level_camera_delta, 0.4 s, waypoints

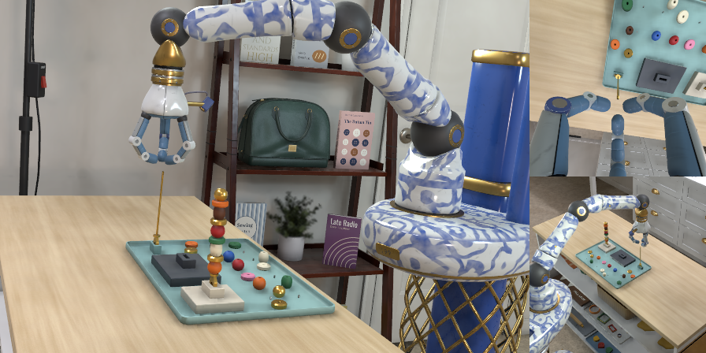R -175 227 1290, 0 100 0, 9 0 -100, 19, tips 0 -20 132, 14 8 132, -14 8 132. Camera 406, 2 18 98, 100 -9 0

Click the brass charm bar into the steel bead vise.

R499596498498500502502t500501500i503501500m497501500
